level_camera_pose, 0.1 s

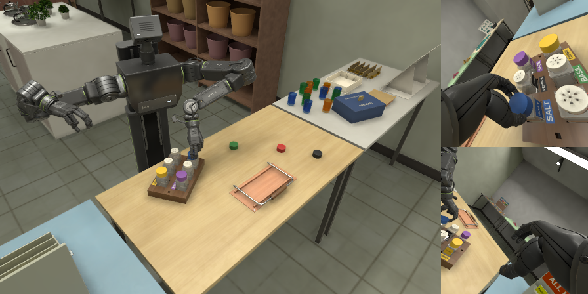R -470 617 893, 47 87 -18, 81 -50 -31, 55, tips 12 6 104, 20 73 105, 5 73 105, -8 34 55, -18 33 50. L -105 862 1060, 1 100 0, -23 0 97, 36, tips 12 -15 104, 21 -65 105, 5 -63 105, -8 -34 52, -18 -33 48. Base. Camera 970, 1 61 79, 100 -2 0
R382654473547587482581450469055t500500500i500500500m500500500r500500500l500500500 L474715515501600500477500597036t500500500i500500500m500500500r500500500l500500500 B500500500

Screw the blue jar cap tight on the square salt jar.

R382654473547587482581450469054m500501500r500500499 L474716515501600500512500599022t502479495i498511498m500509498r500500498l500499498
